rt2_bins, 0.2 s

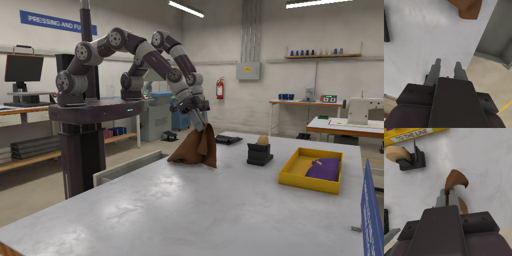R 657 -65 1008, 56 0 -83, -1 -100 0, 10. L 548 126 965, 19 -4 -98, -98 -5 -19, 36. Base. Camera 1147 -939 1195, -51 84 -19, 85 52 0

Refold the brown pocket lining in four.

0 138 127 119 128 128 128 239 129 127 124 135 131 121 158 128 128 128
